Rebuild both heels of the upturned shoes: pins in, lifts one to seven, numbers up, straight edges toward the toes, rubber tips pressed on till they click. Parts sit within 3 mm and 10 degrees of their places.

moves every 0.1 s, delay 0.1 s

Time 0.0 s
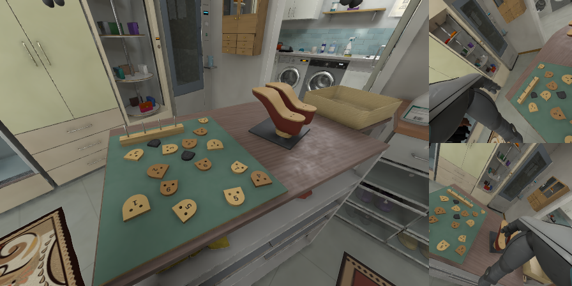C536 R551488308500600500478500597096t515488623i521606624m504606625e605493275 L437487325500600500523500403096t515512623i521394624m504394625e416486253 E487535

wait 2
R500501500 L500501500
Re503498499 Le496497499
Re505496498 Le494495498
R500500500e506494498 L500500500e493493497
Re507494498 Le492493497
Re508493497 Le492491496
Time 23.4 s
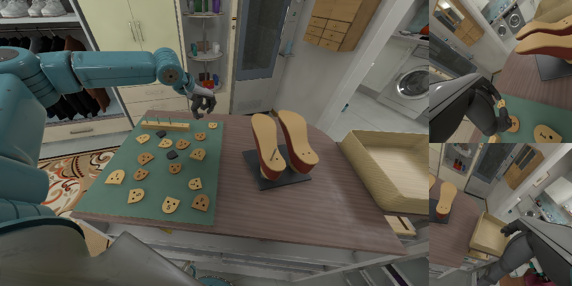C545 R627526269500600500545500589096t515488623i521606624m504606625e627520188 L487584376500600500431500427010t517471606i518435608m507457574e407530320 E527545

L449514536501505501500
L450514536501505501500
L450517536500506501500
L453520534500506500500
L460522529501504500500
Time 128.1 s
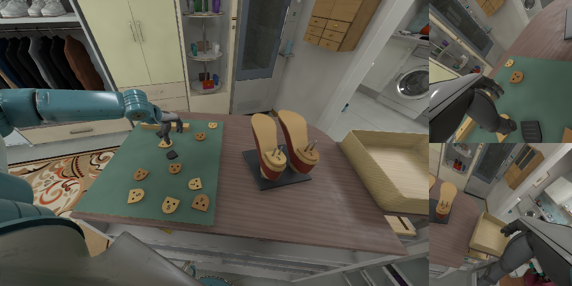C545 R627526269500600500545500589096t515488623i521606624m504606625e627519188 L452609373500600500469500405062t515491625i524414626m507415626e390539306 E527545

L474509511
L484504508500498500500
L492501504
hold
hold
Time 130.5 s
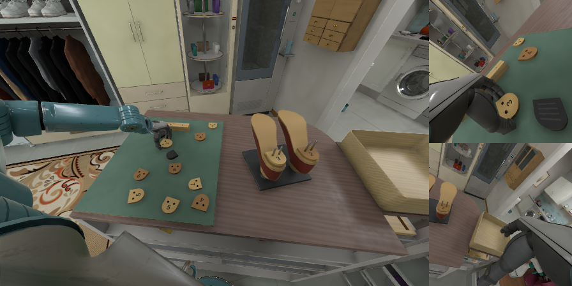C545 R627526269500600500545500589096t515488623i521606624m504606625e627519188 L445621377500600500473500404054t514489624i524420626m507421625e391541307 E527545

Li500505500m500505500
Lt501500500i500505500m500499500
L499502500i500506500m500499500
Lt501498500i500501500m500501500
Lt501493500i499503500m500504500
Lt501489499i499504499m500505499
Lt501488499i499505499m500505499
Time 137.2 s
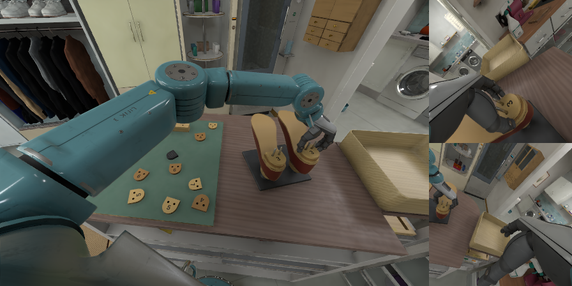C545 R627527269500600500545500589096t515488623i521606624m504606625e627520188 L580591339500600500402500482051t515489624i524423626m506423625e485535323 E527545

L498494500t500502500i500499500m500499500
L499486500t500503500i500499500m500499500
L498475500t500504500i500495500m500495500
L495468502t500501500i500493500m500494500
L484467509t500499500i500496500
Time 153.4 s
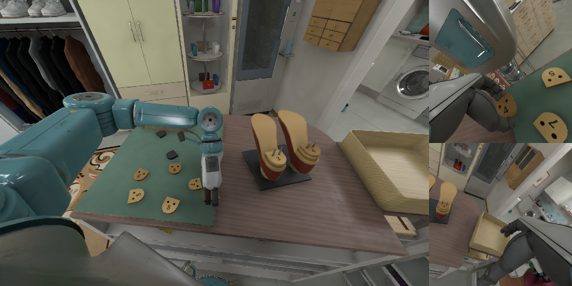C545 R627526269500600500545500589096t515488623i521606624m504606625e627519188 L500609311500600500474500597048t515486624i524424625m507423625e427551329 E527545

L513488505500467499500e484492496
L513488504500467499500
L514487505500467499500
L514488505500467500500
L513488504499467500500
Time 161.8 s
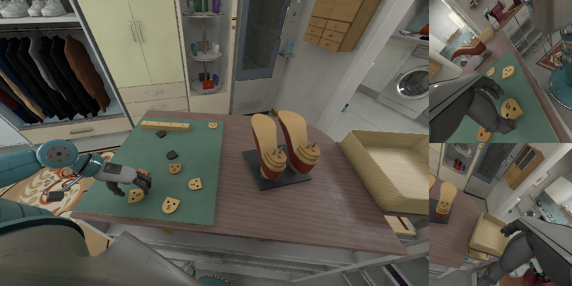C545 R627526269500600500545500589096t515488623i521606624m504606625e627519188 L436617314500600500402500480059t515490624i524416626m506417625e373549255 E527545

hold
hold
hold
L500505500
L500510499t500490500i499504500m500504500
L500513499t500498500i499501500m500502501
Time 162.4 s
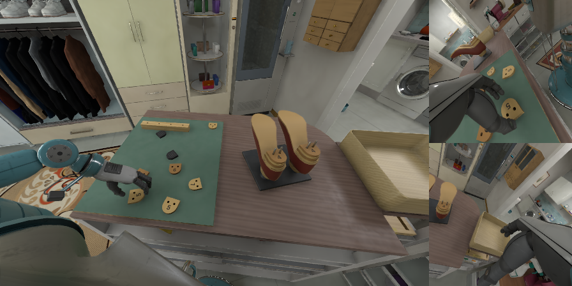C545 R627526269500600500545500589096t515488623i521606624m504606625e627519188 L436618314500600500402500480058t515489624i524416626m506417625e373549256 E527545

L500512500500501500500t500493500i499503500m500504500
L500507500t500502500i500501500m500501500
hold
Lt499502500m500499500
Li501501499
Lt499498500i500503500m500503500
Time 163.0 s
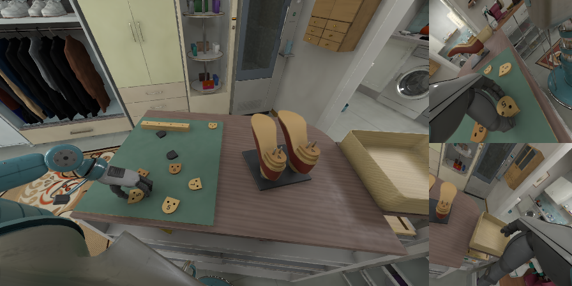C545 R627526269500600500545500589096t515488623i521606624m504606625e627520188 L436621314500600500402500481051t516486624i524420625m506420625e372549258 E527545

Lt499496500i500505500m500505500
L499501500i500505500
Lt500495500i500505500m500505500
Li500505500m500502500
Lt500499500i500501500m500501500
Lt500495499i500502499m500502499
Lt500491499i499504499m500504499
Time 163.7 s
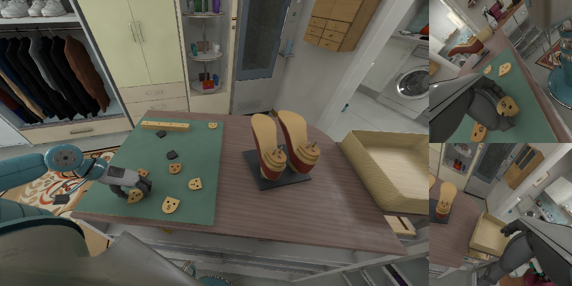C545 R627526269500600500545500589096t515488623i521606624m504606625e627520188 L435621314500600500402500481045t516485624i524425625m506425625e373549257 E527545

Lt500488498i499505499m500505499
Lm500504499
Lm500505499
L501500500i500505500
L500496500
L501491500t500489499
L509487500
L519485501500503500500e500499512
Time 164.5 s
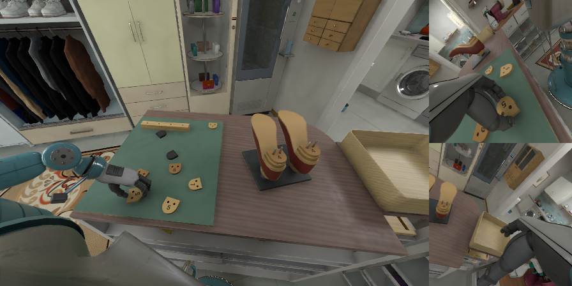C545 R627526269500600500545500589096t515488623i521606624m504606625e627519188 L437618314500600500402500481044t515484624i524425626m506425625e373549257 E527545

L532482503500509500500e501500528
L543480504500516500500e503496546
L551478504500521500500e510490563
L555476504500524500500e518485572
L556476504500526500500
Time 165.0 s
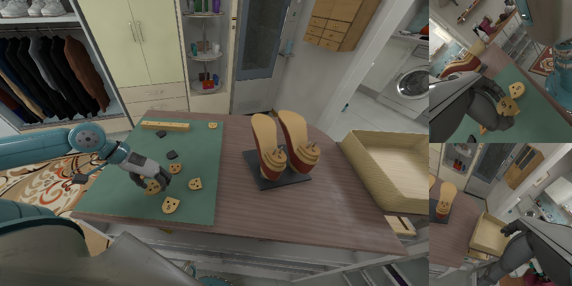C545 R627526269500600500545500589096t515488623i521606624m504606625e627519188 L460607315500600500401500510044t515484624i524425626m506425625e377545284 E527545

L556477503500526500500
L556476504500526499500
L556476504500526499500e556472561
L557476504500526499500
L557477504500525500500
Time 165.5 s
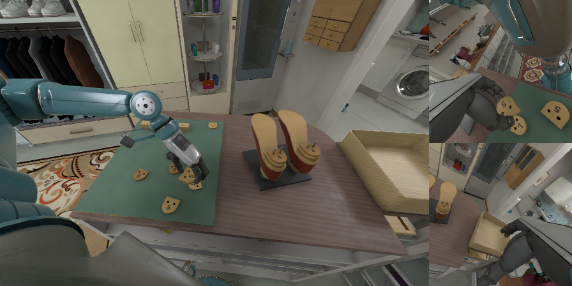C545 R627526269500600500545500589096t515488623i521606624m504606625e627519188 L492593318500600500419500559044t515484624i524425626m506425625e403531318 E527545

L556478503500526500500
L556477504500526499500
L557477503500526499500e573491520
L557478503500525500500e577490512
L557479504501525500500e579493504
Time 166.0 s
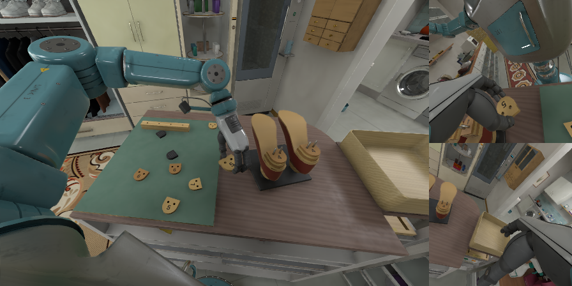C545 R627526269500600500545500589096t515488623i521606624m504606625e627519188 L519582319500600500451500587044t515484624i524425626m506425625e441526331 E527545

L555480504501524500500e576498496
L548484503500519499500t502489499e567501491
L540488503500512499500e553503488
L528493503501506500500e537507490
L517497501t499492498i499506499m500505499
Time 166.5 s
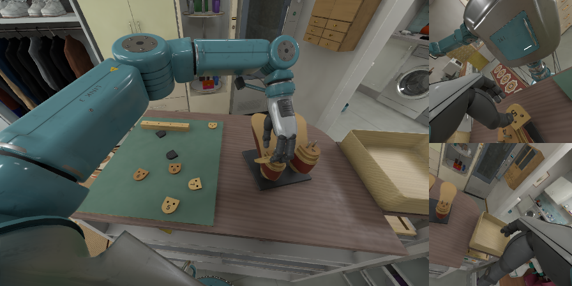C545 R627526269500600500545500589096t515488623i521606624m504606625e627519188 L543574321500600500480500598029t517474624i524430625m506430624e473526327 E527545

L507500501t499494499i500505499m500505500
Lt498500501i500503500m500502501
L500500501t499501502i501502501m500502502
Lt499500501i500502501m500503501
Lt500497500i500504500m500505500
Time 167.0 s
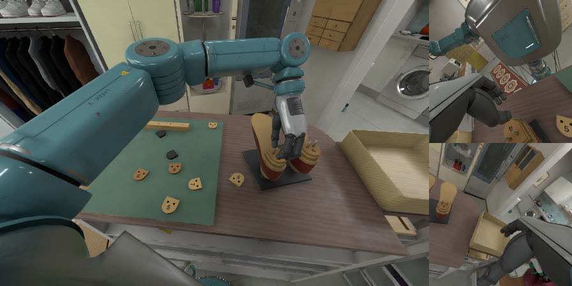C545 R627526269500600500545500589096t515488623i521606624m504606625e627519188 L544574321500600500479500598021t515471624i524435625m506435625e476527326 E527545

L500500500t500507500i500494500m500494500
L500499500t500513500i500487500m500486500
L500498500t500517500i500483500m500482500
hold
hold
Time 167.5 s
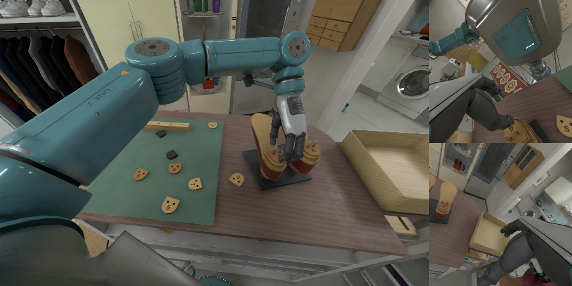C545 R627526269500600500545500589096t515488623i521606624m504606625e627519188 L544573321500600500479500598052t515486624i524420625m506419625e476526326 E527545

hold
hold
L494500499
L486502497500499500500
L474507495500494500500
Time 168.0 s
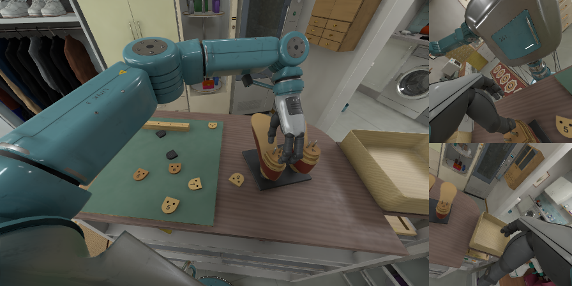C545 R627526269500600500545500589096t515488623i521606624m504606625e627519188 L541574321500600500479500598056t515489624i524418625m506417625e472526328 E527545

L464514494500489500500
L454521492500483500500e434503511
L448525490499479500500e426502505
L445528489499477500500
L445529489499477500500
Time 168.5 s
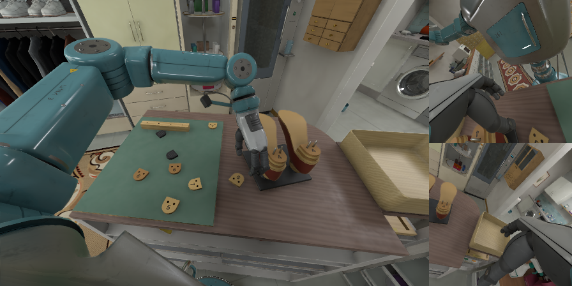C545 R627526269500600500545500589096t515488623i521606624m504606625e627519188 L518585316500600501449499586056t515489624i524418625m506417625e439529332 E527545

L446530489499477500500
L446531489500477500500
L446531489500477500500
L447531489500477500500
L448531490499478500500
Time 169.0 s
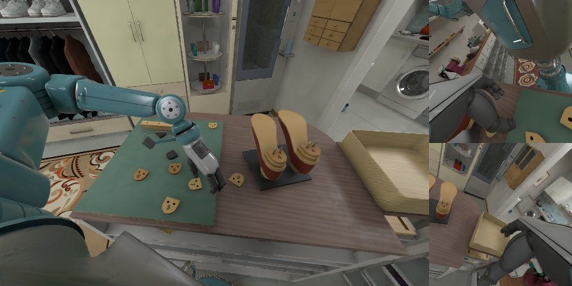C545 R627526269500600500545500589096t515488623i521606624m504606625e627519188 L486603310500600500415500553056t515489624i524418625m506417625e402537318 E527545

L449531491499479500500
L455528492500482501500
L464523493500487501500
L476517495500492500500
L485511498
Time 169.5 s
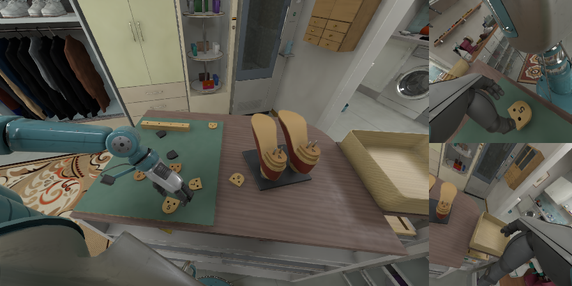C545 R627526269500600500545500589096t515488623i521606624m504606625e627519188 L468615307501600500405501531056t515489624i524418625m506417625e383542296 E527545

L493505499
hold
hold
L500500501
hold
hold
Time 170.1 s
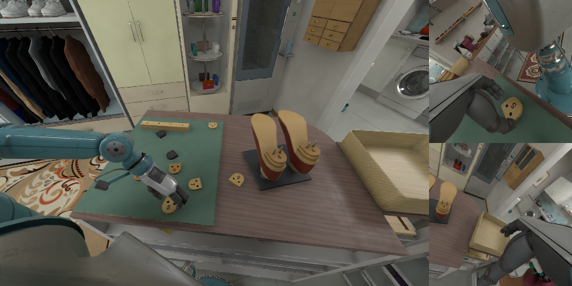C545 R627526269500600500545500589096t515488623i521606624m504606625e627519188 L466616307500600500405500531056t515489624i524418625m506417625e382542294 E527545

hold
L500505500t500497500i500501500m500501500
L500511500t501489499i500505500m500505499
L500513500t500496500i500502500m500502500
L500511500t500502500
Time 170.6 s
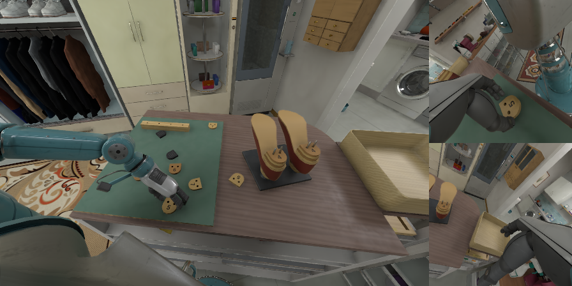C545 R627526269500600500545500589096t515488623i521606624m504606625e627519188 L466620306500600500405500531046t516482624i524421625m506421625e383543296 E527545

L500507500
hold
Li500499500
Lt500503500
Lt500499500i500502500m500502500
Lt500496500i500505500m500505500
L500501500
Li500505500m500505500
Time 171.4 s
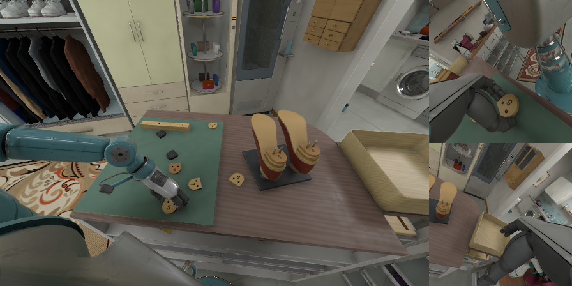C545 R627526269500600500545500589096t515488623i521606624m504606625e627519188 L467621307500600500405500531046t515485624i524424625m506423625e383543296 E527545

Lt500500501i500499500m500501500
Lt500495500i500501500m500502500
Lt500491499i500503499m500503499
Lt500489498i499505499m500505498
Lm500505499
Lt500489499i500505500m500505499
hold
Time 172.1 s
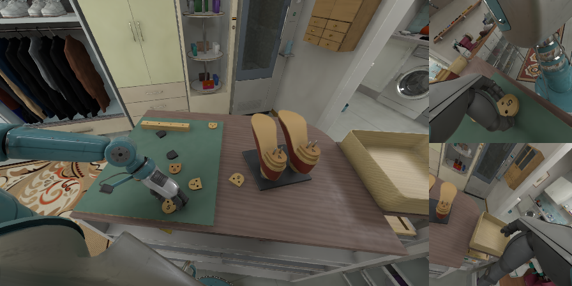C545 R627526269500600500545500589096t515488623i521606624m504606625e627519188 L466621307500600500405500531044t515484624i524425625m507425625e383543297 E527545

L500500500
L500496500
L501489500
L507478503
L516470506500499500500
L530465511500496500500
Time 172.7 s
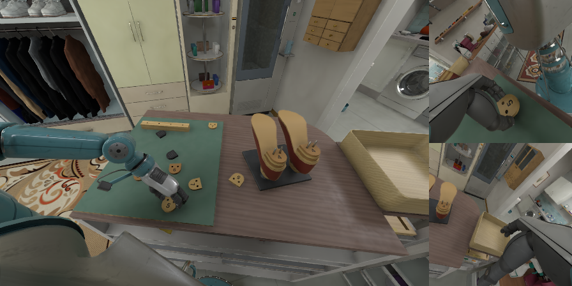C545 R627526269500600500545500589096t515488623i521606624m504606625e627519188 L468614308500600500405500531044t515483624i524425625m507425625e383542297 E527545

L542463516500493500500
L549464518500492500500
L552467519500492500500e539483542
L553469520500491500500
L554471520500491500500
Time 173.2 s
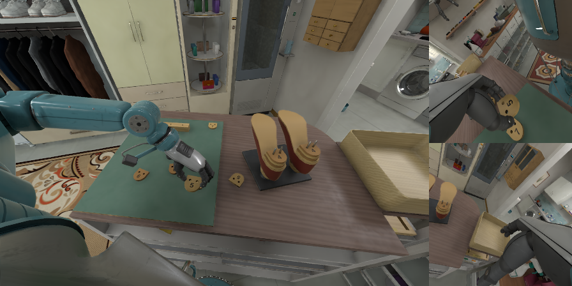C545 R627526268500600500545500589096t515488623i521606624m504606625e627519188 L494594317499600500401499517044t515483624i524425625m507425625e401534317 E527545

L555473520500491499500
L555474520500491499500t501489498
L556475521500491499500e552479520
L556476521500491499500
L557478522501491500500
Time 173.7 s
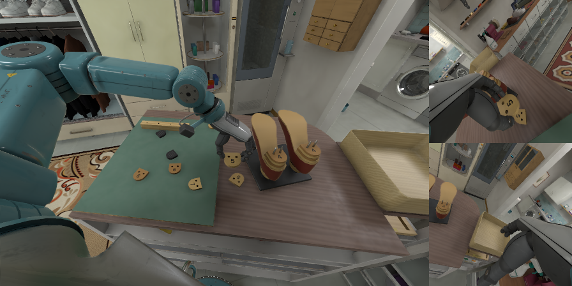C545 R627526268500600500545500589096t515488623i521606624m504606625e627519188 L524580328500600500400500501044t515483624i524425625m507424625e429524329 E527545

L557479522501491500500
L558480522501491499500
L558483522500491499500e556493498
L558487523500491499500e560496494
L557492523501492499500e560500490
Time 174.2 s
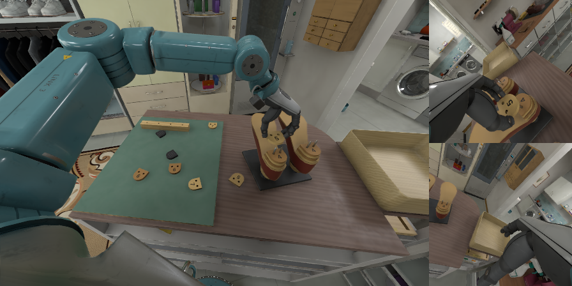C545 R627526268500600500545500589096t515488623i521606624m504606625e627519188 L555570339499600499401499485044t515483624i524425625m507424625e460520329 E527545

L550501520501494499500
L541509517501495500500
L527512512
L514511508
L505507505
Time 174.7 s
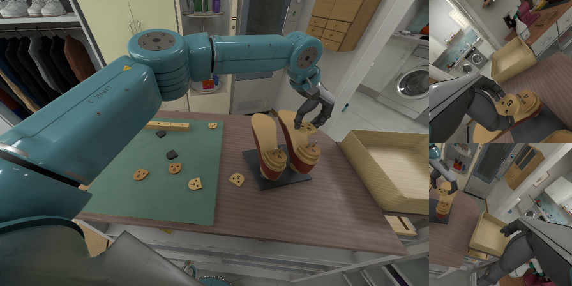C545 R627526269500600500545500589096t515488623i521606624m504606625e627519188 L573573346499600499403499478044t515483624i524425625m507424625e481525324 E527545

L501503502
hold
hold
hold
L502502496
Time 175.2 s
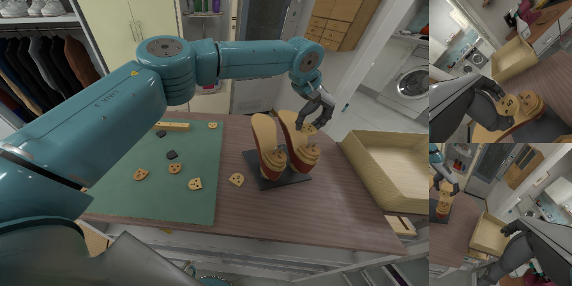C545 R627526269500600500545500589096t515488623i521606624m504606625e627519188 L574574346500600500403500477044t515483624i524425625m507424625e481526324 E527545

L506504491
L510506484499501500500
L512508481
L509509485499501500500t502489498i499505499
L505509491
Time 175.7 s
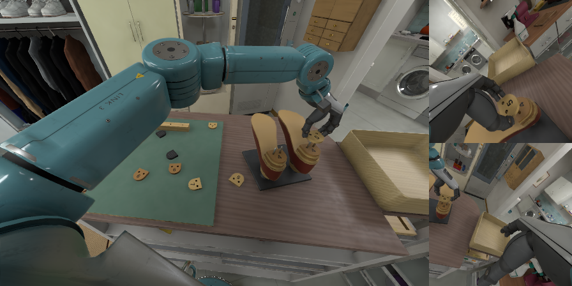C545 R627526269500600500545500589096t515488623i521606624m504606625e627519188 L579577339500600499402499479044t515483624i524425625m507424625e484527322 E527545

L502509497
L500510499
L500512500
L500515501500499500500e501503500
L501515501500498500500
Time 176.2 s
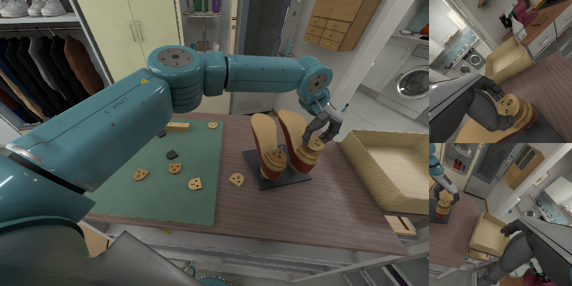C545 R627526269500600500545500589096t515488623i521606624m504606625e627519188 L579584339500600499402499478044t516483624i524424625m507424625e485529322 E527545

L501512500
L500508500
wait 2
L500500500t500492500i500504500m500503500
Lt500497500i500501500m500501500
Lt500501500i500499500m500499500
L499499500i500499500
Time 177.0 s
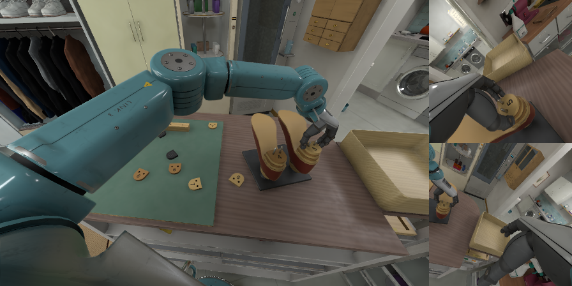C545 R627526269500600500545500589096t515488623i521606624m504606625e627519188 L580587339500600499403499477046t516484624i524423625m507423625e485530322 E527545

L499494500t500502500i500498500m500498500
L499486500500499500500t500502500i500498500m500498500
L494473499500498500500t500504500i500495500m500495500
L485465498500496500500
Re500500501 L469465497500492500500t499502500e467466508
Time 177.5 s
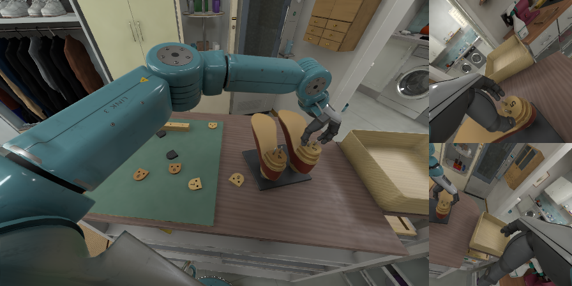C545 R627526269500600500545500589096t515488623i521606624m504606625e627519188 L576577338500600499403499474055t516488624i524418625m507419625e481524323 E527545

L454471495500488500500t499501500
L443482493500485500500
L438492492500484500500
L436503492500484501500e445481501
L437513492500484501500e449488499
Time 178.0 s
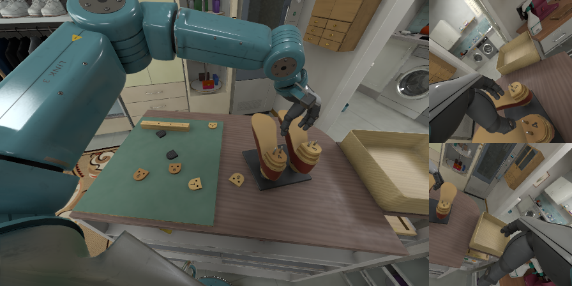C545 R627526269500600500545500589096t515488623i521606624m504606625e627519188 L551568335501600500412501453056t515489624i524417625m507418625e454508326 E527545

L443527493499485501500e457499500
L451539494499485501500
L463551495500484501500
L475557496500484501500
L486562498500487500500
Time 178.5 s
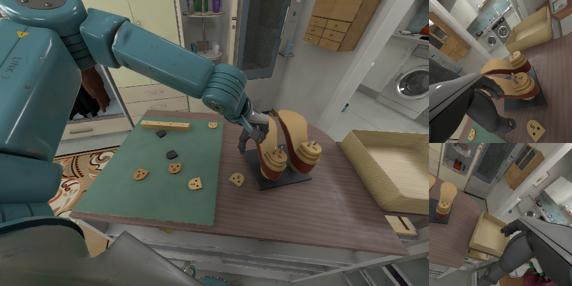C545 R627526268500600500545500589096t515488623i521606624m504606625e627519188 L525590332500600500431500428056t515489624i524417625m507418625e440515329 E527545

L493562499500491500500e515537510
L497556499e514534508
L499546500e511530505
L500532500500499500500e507522503
L500520500
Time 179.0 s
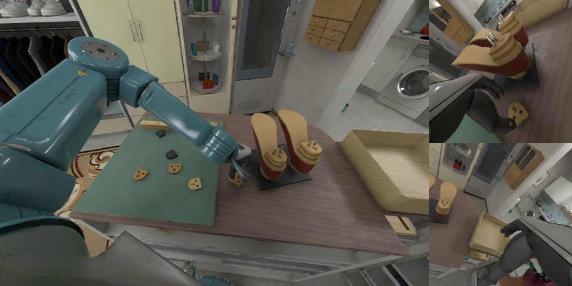C545 R627526268500600500545500589096t515488623i521606624m504606625e627519188 L522615331500600500437500422056t515489624i524417625m507418625e446532332 E527545

L500509500500500500500
hold
hold
hold
hold
L501505499t500497500i500501500m500501500
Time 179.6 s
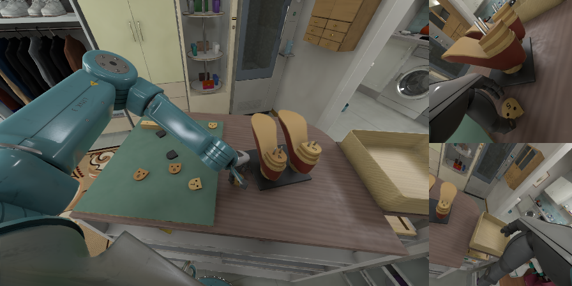C545 R627526269500600500545500589096t515488623i521606624m504606625e627519188 L523619332500600500437500422056t515489624i524417625m507418625e446534333 E527545

L502510498t500490500i499505500m499505500
L502513499t500496500i500502500m500502500
L501511500t500502500
L500507500
Lm500499500
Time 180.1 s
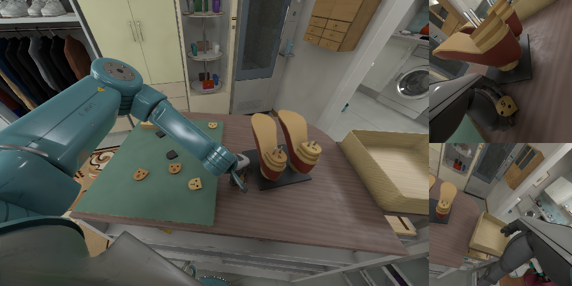C545 R627526269500600500545500589096t515488623i521606624m504606625e627519188 L523623331500600500437500422050t515485624i524420625m507420625e448538333 E527545

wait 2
Lt500496500i500505500m500505500
L500501500
Li500505500
Lt500501500i500505500m500499500
Lt500498500i500501500m500501500
Lt500494499i499502499m500503499
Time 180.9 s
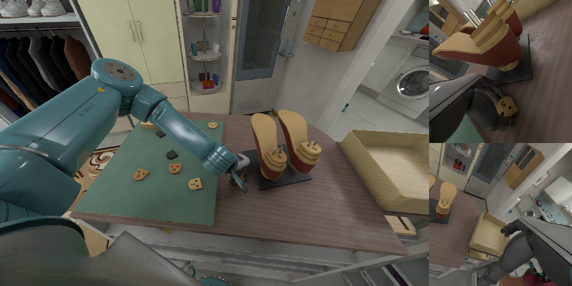C545 R627526269500600500545500589096t515488623i521606624m504606625e627519188 L523623331500600500437500422046t515485624i524424626m507423625e448538333 E527545

Lt501489499i499504499m500505499
Lt501488499
Li500505500m500505499
hold
L500500500
L500496500
L500491500
L499485500e499488499
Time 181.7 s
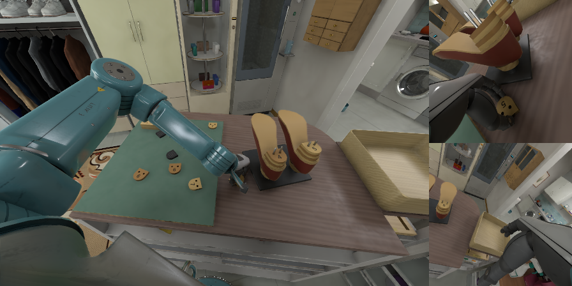C545 R627526269500600500545500589096t515488623i521606624m504606625e627519188 L523622331500600500437500422044t515483624i524425626m507424625e447536333 E527545

L498481500500502500500e495483499
L495478502500509500500
L491476503500517500500e473485496
L488475503500524500500e464486494
L487474503500529500500e462488492
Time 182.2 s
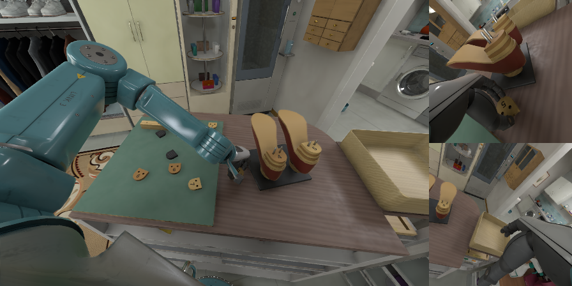C545 R627526269500600500545500589096t515488623i521606624m504606625e627519188 L520611332500600500425500434044t515483624i524425626m507424625e437528331 E527545

L487474503500531501500e466486491
L488474504500532501500e475480489
L489476504500530500500e482478490
L490478504500527500500e484493493
L490478504500527500500e480513496
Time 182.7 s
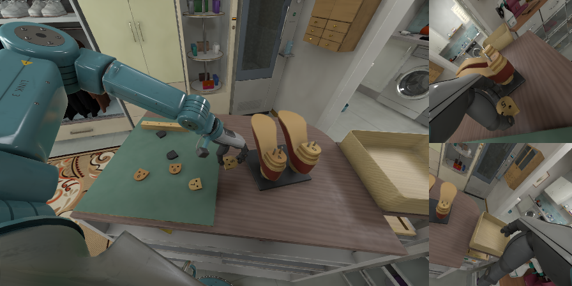C545 R627526269500600500545500589096t515488623i521606624m504606625e627520188 L514598334500600501402500482044t515483624i524425626m507424625e424521327 E527545

L488476503500530500500e483520498
L487475502499533501500e491516501
L488473502499534500500e501508502
L488474503500533500500
L487475503500532500500
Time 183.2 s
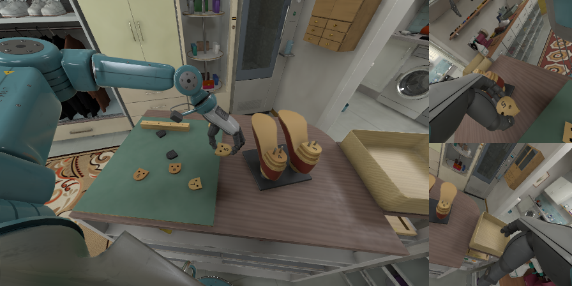C545 R627526268500600500545500589096t515488623i521606624m504606625e627519188 L507583336500600500409500542044t515483624i524425626m507424625e419527326 E527545

L487477503500530501500
L488479503500526501500
L490483503500518501500
L491488502500510500500
L493493501500505500500
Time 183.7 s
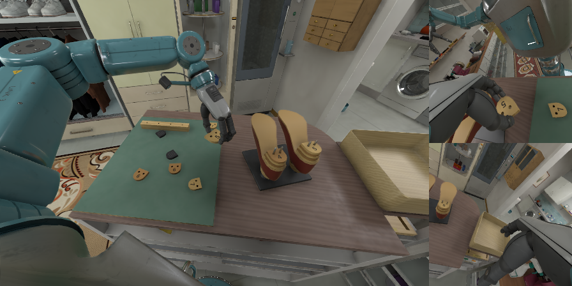C545 R627526268500600500545500589096t515488623i521606624m504606625e627519188 L501573337500600500433500574044t515483624i524425626m507424625e424526328 E527545

hold
hold
hold
B500500497
B499502486
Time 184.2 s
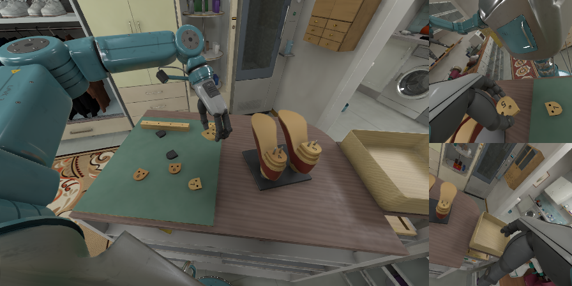C545 R627526268500600500545500589096t515488623i521606624m504606625e627519188 L500572337500600500434500575044t515483624i524425626m507424625e424526328 E527545

B497504472
L500499500 B495506457
B494508446
B494509437
B494509432
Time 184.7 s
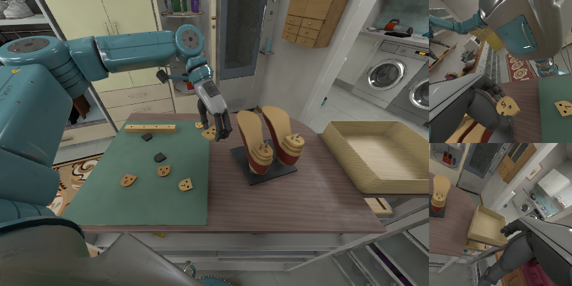C545 R627526268500600500545500589096t515488623i521606624m504606625e625519185 L500572338500600500434500575044t515483624i524425626m507424625e426526330 E527545

B493510429
B493510430
B494509435
B495508443
B495506453
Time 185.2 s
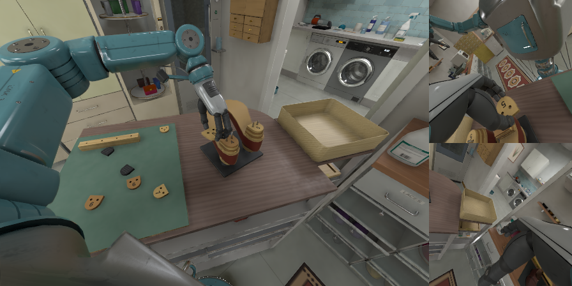C545 R627526268500600500545500589096t515488623i521606624m504606625e626519186 L501572338500600500434500575044t515483624i524425626m507424625e426526329 E527545

B496504466
B498503480
hold
hold
hold
